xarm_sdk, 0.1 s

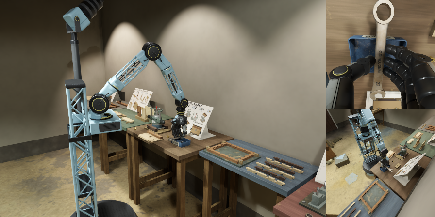R 658 -42 911, -2 6 -100, -24 97 6, 17, tips 0 -23 175, 30 17 178, 0 17 178, -30 16 178. Base. Camera -163 -1633 1564, 38 89 -23, 92 -39 -1
arm.set_servo_cartesian([658.0, -41.8, 910.9, 176.4, -0.1, -166.2])
arm.set_gripper_position(93)
arm.move_thumb(0.0, -23.1, 175.3)
arm.move_index(30.3, 17.2, 177.8)
arm.move_middle(0.0, 16.8, 177.9)
arm.move_ring(-30.3, 16.3, 178.2)
base.move(0.0, 0.0, 0.0)

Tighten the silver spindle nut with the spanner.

arm.set_servo_cartesian([642.1, -24.6, 936.7, 176.4, -0.1, -165.4])
arm.set_gripper_position(10)
arm.move_thumb(0.0, -2.0, 166.6)
arm.move_index(30.3, 6.2, 174.0)
arm.move_middle(0.0, 4.9, 173.6)
arm.move_ring(-30.3, 4.3, 173.7)
